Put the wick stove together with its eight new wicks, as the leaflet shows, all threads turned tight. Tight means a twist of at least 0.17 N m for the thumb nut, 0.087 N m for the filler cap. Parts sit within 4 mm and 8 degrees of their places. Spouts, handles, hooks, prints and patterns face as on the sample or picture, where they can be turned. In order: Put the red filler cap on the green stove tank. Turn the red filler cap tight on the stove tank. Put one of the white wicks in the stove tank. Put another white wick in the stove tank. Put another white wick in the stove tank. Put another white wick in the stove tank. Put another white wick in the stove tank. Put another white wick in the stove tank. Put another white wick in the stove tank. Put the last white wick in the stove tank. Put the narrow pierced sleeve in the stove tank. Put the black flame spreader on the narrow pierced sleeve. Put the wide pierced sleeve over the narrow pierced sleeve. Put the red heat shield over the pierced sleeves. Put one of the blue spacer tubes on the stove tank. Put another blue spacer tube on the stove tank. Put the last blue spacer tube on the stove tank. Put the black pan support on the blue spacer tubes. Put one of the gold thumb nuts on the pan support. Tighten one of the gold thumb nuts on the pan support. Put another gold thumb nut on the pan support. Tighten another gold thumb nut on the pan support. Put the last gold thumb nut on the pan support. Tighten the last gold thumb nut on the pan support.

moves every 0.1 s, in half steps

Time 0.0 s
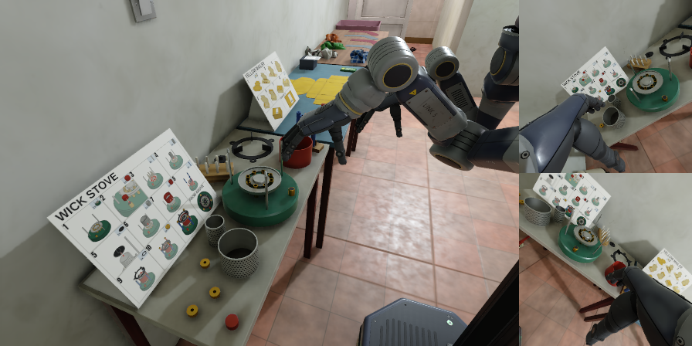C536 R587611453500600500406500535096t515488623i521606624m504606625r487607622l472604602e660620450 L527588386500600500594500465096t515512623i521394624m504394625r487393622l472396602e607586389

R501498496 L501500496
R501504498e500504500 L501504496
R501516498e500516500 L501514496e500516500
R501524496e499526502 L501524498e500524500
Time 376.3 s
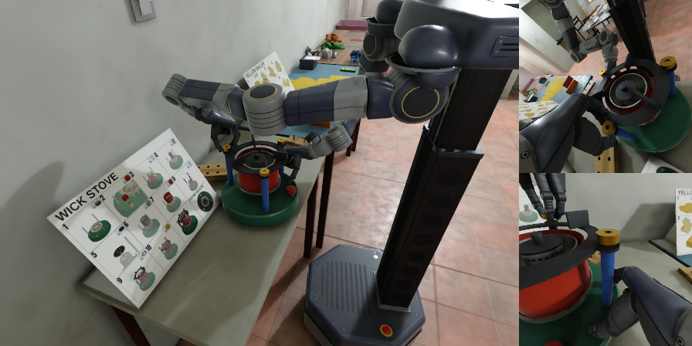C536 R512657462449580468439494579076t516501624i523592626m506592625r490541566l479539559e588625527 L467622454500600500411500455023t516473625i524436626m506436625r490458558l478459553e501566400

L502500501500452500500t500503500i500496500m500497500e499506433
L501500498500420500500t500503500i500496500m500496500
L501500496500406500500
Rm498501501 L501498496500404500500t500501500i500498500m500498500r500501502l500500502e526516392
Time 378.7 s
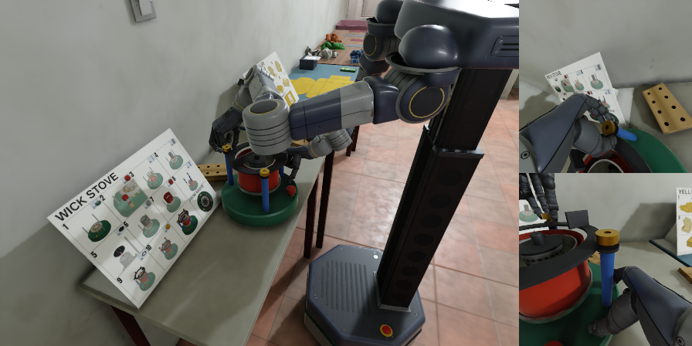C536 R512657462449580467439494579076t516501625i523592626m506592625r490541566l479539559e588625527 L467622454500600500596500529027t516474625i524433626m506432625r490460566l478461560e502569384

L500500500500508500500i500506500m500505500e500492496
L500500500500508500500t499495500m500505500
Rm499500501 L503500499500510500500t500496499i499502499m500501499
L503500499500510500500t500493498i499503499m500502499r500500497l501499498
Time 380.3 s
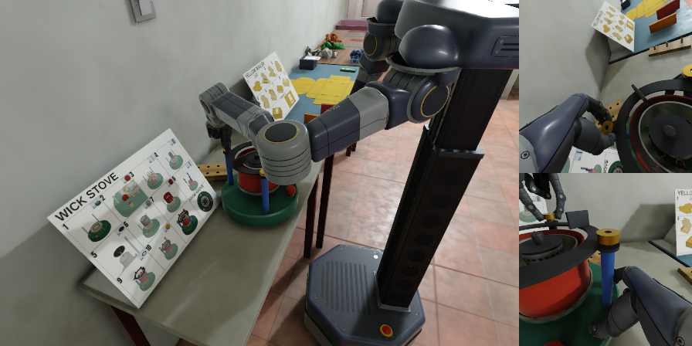C536 R512657462449580468439493579076t516501624i523592626m506592625r490541566l479539559e588625527 L467622454500600500512500401021t516471624i524436626m506436625r490458557l478458552e509570362

Rt489501500 L500500500500588500500
Rm498500501 L500500500500594500500e471502579
L502500501499596502500
L502500501499596502500
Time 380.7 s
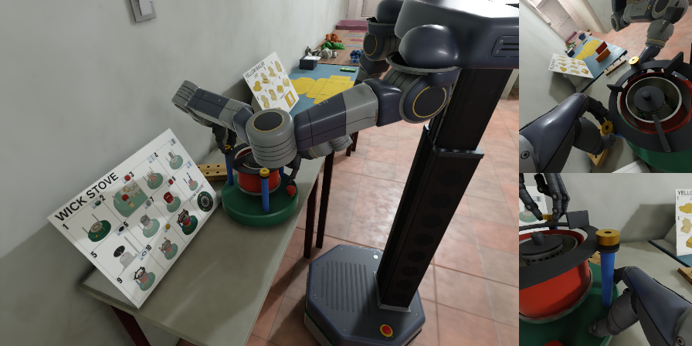C536 R512657462449580468439493579076t516501625i523592626m506592626r490541566l479539559e588625527 L467622454500600500452500412021t516472624i524436626m506436625r490458557l478458552e503571377

L502500501498598499500e479464625
L500500500497596501500
Rm499500500 L501498503499568502500
L502498501498528499500
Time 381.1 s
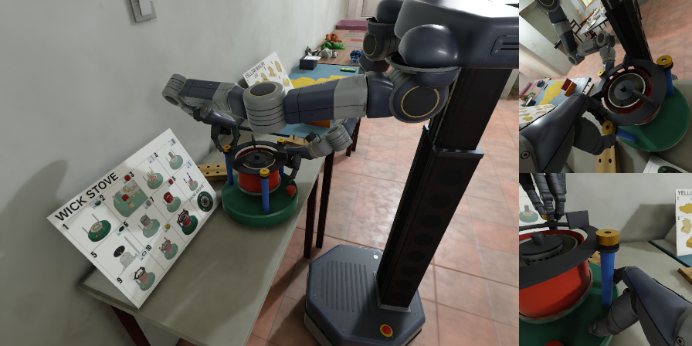C536 R512657462449580468439493579076t516501625i523592626m506592626r490541566l479539559e588625527 L467622454500600501408501461021t517472624i524436626m506436625r490458557l478458552e501566401

hold
hold
Rt489500498 L502498501499494502500t498493498i500504499m500502499
L502498501499490502500t499497499i500502499m500501499
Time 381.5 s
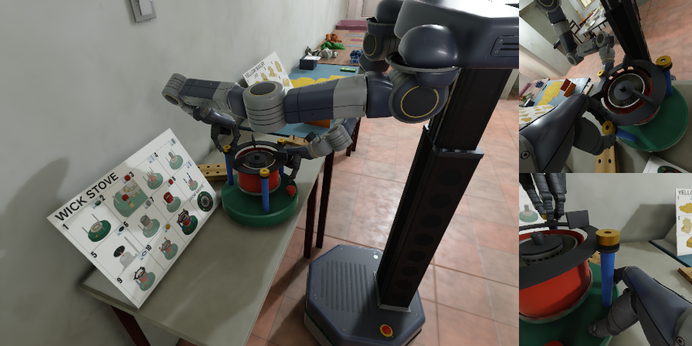C536 R512657462449580467439493579076t516501624i523592626m506592625r490541566l479539559e588625527 L467622454500600500409500458021t516472624i524436626m506436625r490458557l478458552e501566402

Rm499501500 L502498501500488500500t501500500i500499500m500499500
L502498501500480500500t501502500i499498500m500498500
L502500501500450500500t501503500i499497500m500497500e500512429
L501502498498420499500t500503500i500496500m500496500
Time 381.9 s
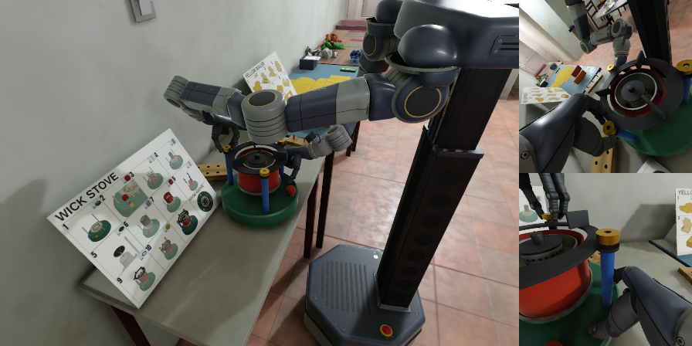C536 R512657462449580467439494579076t516501624i523592626m506592625r490541566l479539559e588625527 L467622455500600500425500434027t517475625i523433626m506433625r490458557l478458552e501567393

L501500496500406500500t499503500i500495500m500496500r500501502l500501502e515520386
L501498496502404501500t499502500i500497500l500502503
Rt489501500 L501500496500404500500t499500500r500501506l500501502e527502405
L502500501500406500500l501502503
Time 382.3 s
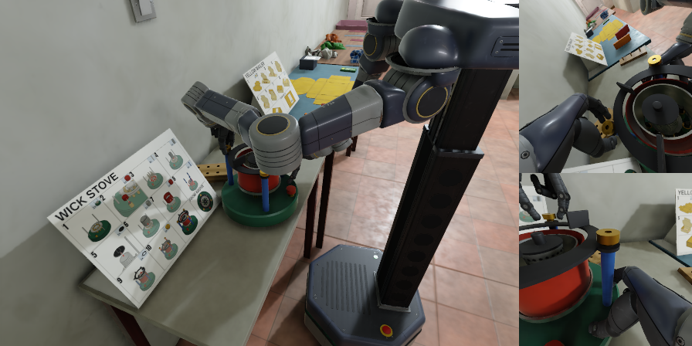C536 R513657462449580467439494579076t516502624i523592626m506593625r490541566l479539559e588625527 L467622454500600499488499401032t516477625i523430626m506430625r490459562l478460555e505570369

Rm499500501 L502500501502414501500r500500503l501501503
L502498501502422501500r500500502l501501503e514464458
Rt489500499 L502498501500426500500t499500500r500500502
L501500503500430500500l500500502e501464492
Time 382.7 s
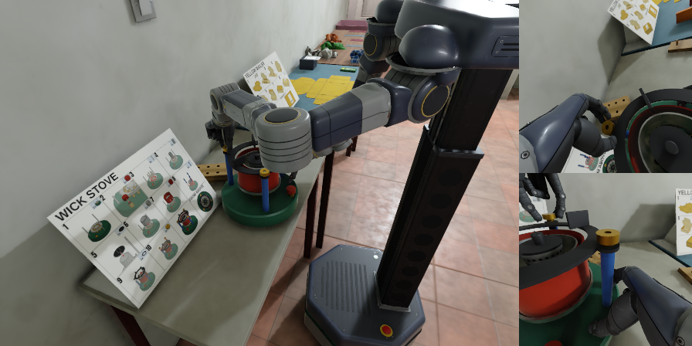C536 R513657462449580468439494579076t516501625i523592626m506593625r490541566l479539559e588625527 L468622454500600499546499411032t515477625i523430626m506430625r490459565l479461558e508562360

L501500503503432499500r500500502e499504502
Rt489500499 L499500502503426499500e497538512
Rm499500500 L500500500500420500500
L498498499498414499500
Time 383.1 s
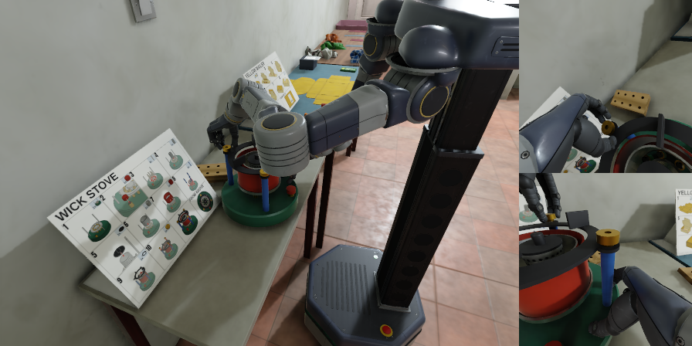C536 R512657462449580468439494579076t516501625i523592626m506592625r490541566l479539559e588625527 L468622454500600500587500450032t515477625i523430626m506430625r490459566l479461560e508566362

L499500502498408499500
L499500502499404502500
L500500500499404502500e477508592
L501500498498418499500
